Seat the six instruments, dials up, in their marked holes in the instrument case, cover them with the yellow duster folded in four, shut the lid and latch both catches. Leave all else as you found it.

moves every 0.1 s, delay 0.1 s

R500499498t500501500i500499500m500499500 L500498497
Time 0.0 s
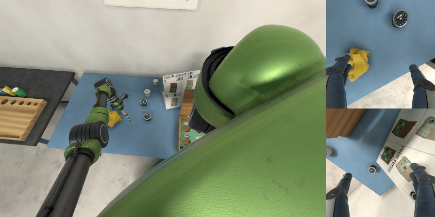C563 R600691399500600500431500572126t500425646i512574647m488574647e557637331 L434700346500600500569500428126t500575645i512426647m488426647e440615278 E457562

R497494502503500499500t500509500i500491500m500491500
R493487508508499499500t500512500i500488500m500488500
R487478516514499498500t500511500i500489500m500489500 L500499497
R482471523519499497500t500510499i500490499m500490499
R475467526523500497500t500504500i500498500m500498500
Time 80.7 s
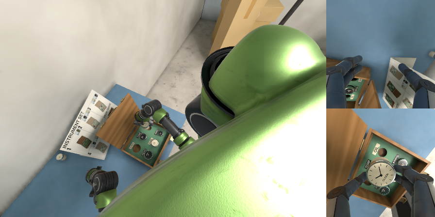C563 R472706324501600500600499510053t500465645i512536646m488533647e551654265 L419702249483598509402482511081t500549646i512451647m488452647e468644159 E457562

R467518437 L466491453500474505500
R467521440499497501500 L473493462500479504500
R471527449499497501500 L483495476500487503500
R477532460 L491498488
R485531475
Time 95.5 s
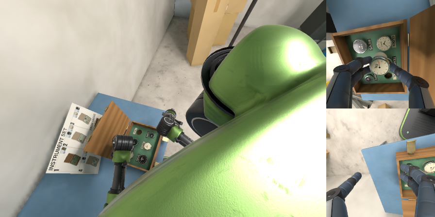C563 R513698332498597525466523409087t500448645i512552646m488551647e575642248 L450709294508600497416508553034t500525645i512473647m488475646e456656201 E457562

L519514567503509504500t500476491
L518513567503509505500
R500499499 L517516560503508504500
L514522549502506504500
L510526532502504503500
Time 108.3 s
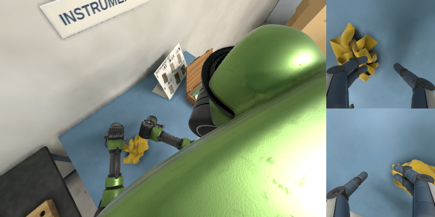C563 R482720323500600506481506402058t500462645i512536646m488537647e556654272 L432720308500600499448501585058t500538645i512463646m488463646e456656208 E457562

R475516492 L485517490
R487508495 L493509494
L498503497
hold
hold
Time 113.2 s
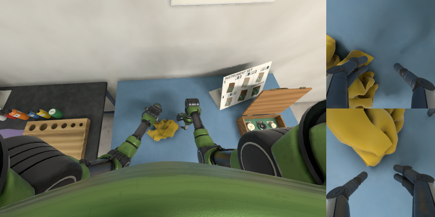C567 R537740325467594507478485596058t500462645i512536646m488537647e558655257 L493740339500600500520500598058t500538645i512463646m488463646e453655249 E496566

R482513504 L500514500
R483511505500500501500 L500517499
R488510503 L500515499
R494509501 L500511499
R498506499 L500506499
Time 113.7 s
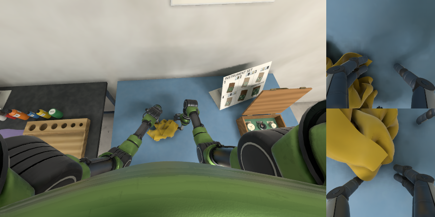C567 R532745326464593507482485597058t500462645i512536646m488537647e558655261 L493746339500600500520500598058t500538645i512463646m488463646e454655251 E496566

R500505499
R504505502 Li500500501
R508505505t500499501 Lm500500501
R514505508
R518505511t500499502
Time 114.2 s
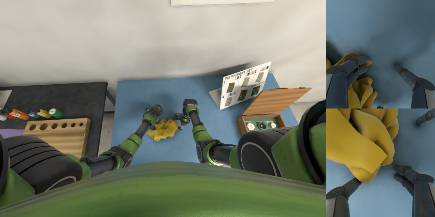C567 R532745327464593506482487598057t500463645i512536646m488537647e558654264 L493747341500600500520500598058t500538645i512463646m488463646e455654254 E496566

R521505512
R523505513 Lm500500501
R523505512
R522505512t500499501 Li500500501
R518505509
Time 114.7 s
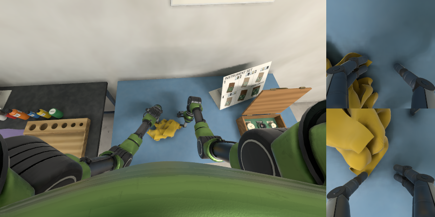C567 R540745333463593506483487598057t500462646i512536646m488537647e559653270 L493747340500600499520500598058t500538645i512463646m488463646e455654254 E496566

R513505507t500498501 Li500500501
R509505504 Li500500501m500501501
R505505502 Li500500501
Li500500502
Lm500501501
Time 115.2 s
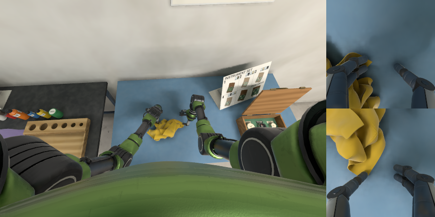C567 R544745335464593506483487598058t500462646i512536646m488537647e560653272 L493746340500600499520501598058t500538645i512463647m488463647e455654254 E496566

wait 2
R506505502t500499500 L500505503
R511504504 L500505507
R517504506 L501505512
R521504508 L502505517i500502500
R523504509 L503505520i500504500
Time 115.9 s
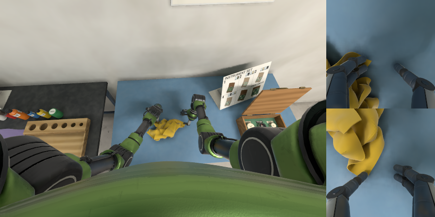C567 R547745336464593506483487598057t500462645i512536646m488537647e561652274 L494746343500600499520501598060t500538645i512459648m488463647e456654257 E496566

R524504509 L503505521i500506500
R522504507 L502504520i500506500m500502500
R520504507t500498501 L502504518i500506500
R516504505 L501504513i500506500m500503500
R512504503 L501504509i500505500m500503500
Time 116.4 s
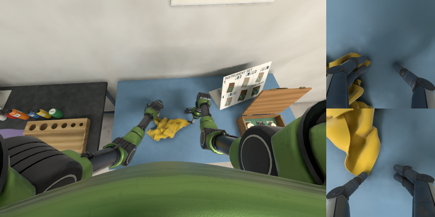C567 R556745339464593506483487598057t500462645i512536646m488537647e563651278 L495746351500600499520501598059t500538645i512462647m488462647e459652265 E496566

L500504504
Lm500503500
Lm500503500
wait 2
Li500502500
hold
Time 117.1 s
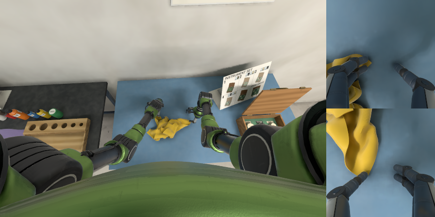C567 R558745340464593506483487598057t500462646i512536646m488537647e564651279 L495746353500600499520501598057t500538645i512465646m488463646e460651266 E496566

R501501499 L499502499
R501496499 L499498499i500501500
R501490498502496499500 L499492498
R499485497503489497500 L499485495501499500500i500500501
R497484494504479494500t500501499 L499480486501494500500i500499500m500499500
R495487491505470491500 L497480471500486500500i500498500
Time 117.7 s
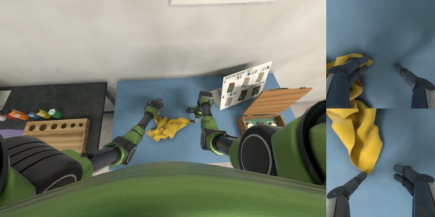C567 R557742339465593506476485596059t500461646i512536646m488537647e562652274 L495744351500600500519500598056t500538645i512465647m488465647e458652262 E496566

R494491490505463488500 L496482464500481500500m500498500
R494493489505459487500 L495485465500480500500
R494494490505458487500 L497490474501485500500
R494495489505458487500 L498494485500491500500
R494496490506458487500
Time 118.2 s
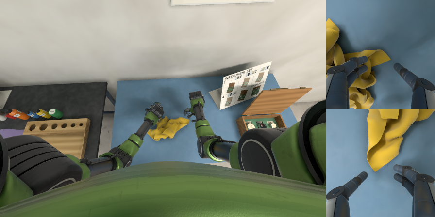C567 R556738335482598497424488564058t500462645i512536646m488537647e558654266 L494737339501600501496499600058t500538645i512463646m488463647e454655250 E496566

R494496489506458487500 L500499497
R495496489505461488500
R495496490504467490500
R497497493503477493500
R498498496502487496500
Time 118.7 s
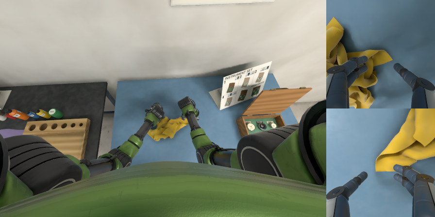C567 R554737331499600499401499517058t500462645i512536646m488537647e558655255 L494737339500600500495500600058t500538645i512463646m488463647e454655250 E496566

R499499498502494498500
hold
hold
R500500499500500500500
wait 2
R495505502500496500500t500504500i500496500m500496500 L501505511500496500500t500496500i500504500m500504500
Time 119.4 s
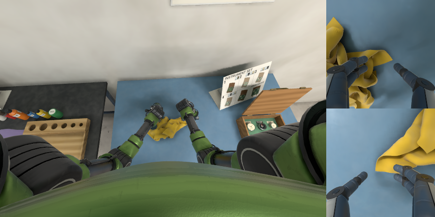C567 R554737331500600500401500512058t500462645i512536646m488537647e558655253 L494737339500600500495500600058t500538645i512463646m488463647e454655250 E496566

R490510505500493500500t500505500i500495500m500495500 L501510521500493500500t500495500i500505500m500505500
R488514506500490500500 L502518521500492500500t500495500
R489516506500490500500t500505500i500495500m500495500 L501523510500492500500t500495500i500505500m500505500
R493518503t500505500i500495500m500495500 L501521496t500495500i500505500m500505500
R496518501t500505500i500495500m500495500 L502515487501497500500t500495500i500505500m500505500
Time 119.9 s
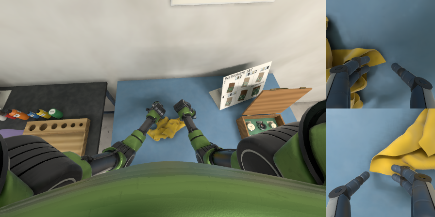C567 R550743333501600500400501500045t500468645i512530646m488531647e556655256 L494744344501600499485501599045t500532645i512469647m488470647e458653257 E496566

R498515499t500505500i500495500m500495500 L502510485t500495500i500505500m500505500
R499511499t500505500i500495500m500495500 L501508487t500495500i500505500m500505500
R500507499t500505500i500495500m500495500 L501506493t500495500i500505500m500505500
Rt500505500i500495500m500495500 L500505496t500495500i500504500m500504500
R501504499t500505500i500496500m500496500 Lt500495500i500504501m500504501
